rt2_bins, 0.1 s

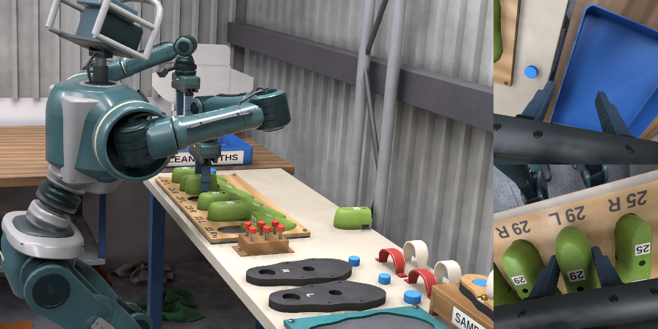R 309 8 52, 0 0 -100, 10 100 0, 47. L 400 390 170, 1 0 -100, 0 100 0, 60. Base. Camera -489 -1890 633, 43 87 -24, 90 -43 5

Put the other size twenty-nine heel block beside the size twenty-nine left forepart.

0 128 128 127 128 128 128 170 128 128 128 128 128 128 116 128 128 128
